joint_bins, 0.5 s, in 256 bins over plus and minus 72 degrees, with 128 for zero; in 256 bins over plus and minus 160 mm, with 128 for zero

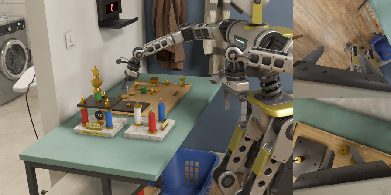R joints 64 72 -83 66 -88 46 -3, 506 -556 55, 42 -3 -91, -8 -100 0, 50. L joints 124 88 -114 128 98 -98 40, 308 351 229, 0 0 -100, 0 -100 0, 110. Torso joints 413. Base. Camera 937 1616 793, -23 -91 -34, -96 26 -5

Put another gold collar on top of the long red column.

122 123 127 122 130 121 125 117 128 128 128 128 128 128 128 255 128 128 128 128
